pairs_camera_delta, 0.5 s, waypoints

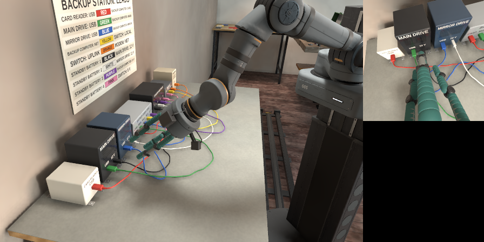R -124 78 819, -73 51 45, -12 -75 66, 50. Base. Camera 552, 1 -89 -45

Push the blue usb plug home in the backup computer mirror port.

position x=+99 y=-68 z=+49 rotation rx=+0.3 ry=-0.3 rz=-0.4 | base forward=+0 left=+0 turn_left=+0.0
